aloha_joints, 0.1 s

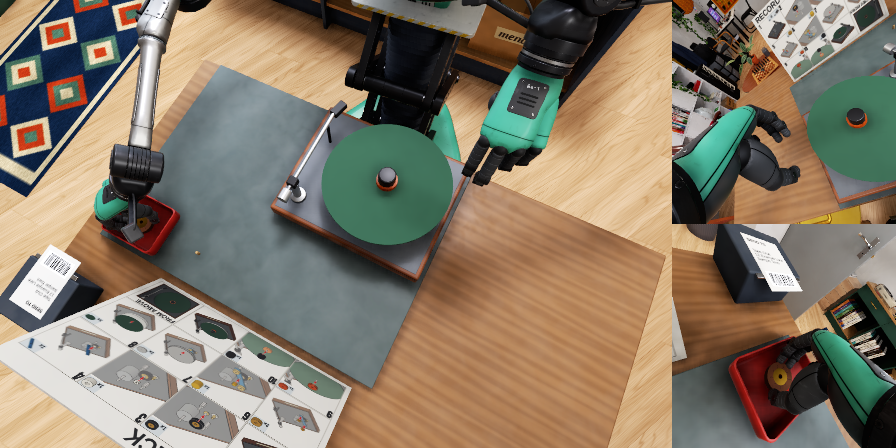R joints 95 28 -100 47 -122 75 -93, 702 -334 877, 0 0 -100, 51 -86 0, 37, tips 15 19 124, 24 70 125, 6 71 125, -10 43 56, -22 42 51. L joints 149 74 -118 133 -98 76 -121, 433 221 1075, 1 -1 -100, -100 0 -1, 44, tips 15 -17 124, 24 -76 126, 6 -76 126, -9 -40 66, -21 -39 59. Torso joints 231. Base. Camera 745 163 1588, -25 -18 -95, -40 92 -6
[2.593, 1.296, -2.065, 2.324, -1.712, 1.319, -2.108, 0.46, 0.015, -0.017, 0.124, 0.024, -0.076, 0.126, 0.006, -0.076, 0.126, -0.009, -0.040, 0.066, -0.021, -0.039, 0.059, 1.654, 0.482, -1.742, 0.824, -2.133, 1.312, -1.621, 0.39, 0.015, 0.019, 0.124, 0.024, 0.070, 0.125, 0.006, 0.071, 0.125, -0.010, 0.043, 0.056, -0.022, 0.042, 0.051, 0.231, 0.000, 0.000, 0.000]

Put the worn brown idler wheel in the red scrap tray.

[2.592, 1.294, -2.065, 2.323, -1.711, 1.319, -2.108, 0.46, 0.015, -0.017, 0.124, 0.024, -0.076, 0.126, 0.006, -0.076, 0.126, -0.009, -0.040, 0.066, -0.021, -0.039, 0.060, 1.653, 0.480, -1.743, 0.821, -2.134, 1.311, -1.619, 0.40, 0.015, 0.017, 0.124, 0.024, 0.072, 0.125, 0.006, 0.072, 0.125, -0.010, 0.043, 0.056, -0.022, 0.042, 0.050, 0.231, 0.000, 0.000, 0.000]
